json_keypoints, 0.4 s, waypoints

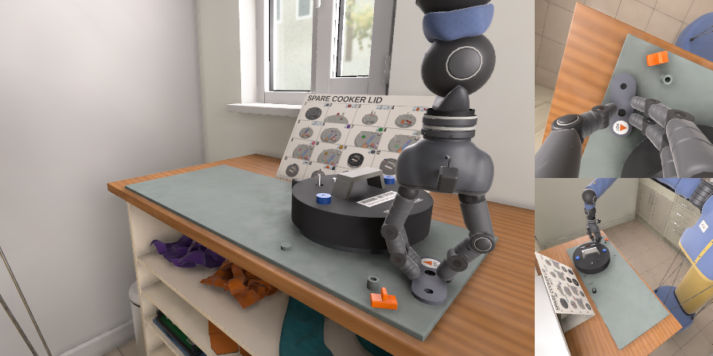R 750 -434 36, 0 0 -100, -59 81 -1, 19, tips 0 -22 178, 15 20 179, -15 20 179. Base. Camera 362 -701 278, 43 86 -27, 89 -45 -1
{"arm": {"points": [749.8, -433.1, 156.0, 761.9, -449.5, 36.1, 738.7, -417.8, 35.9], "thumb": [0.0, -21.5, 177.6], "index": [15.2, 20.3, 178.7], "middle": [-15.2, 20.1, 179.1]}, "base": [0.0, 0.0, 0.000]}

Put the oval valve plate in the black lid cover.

{"arm": {"points": [749.7, -434.0, 171.9, 757.3, -444.3, 52.0, 743.0, -424.8, 51.9], "thumb": [0.0, -15.6, 174.6], "index": [15.2, 16.3, 176.7], "middle": [-15.2, 15.0, 177.1]}, "base": [0.0, 0.1, 0.000]}
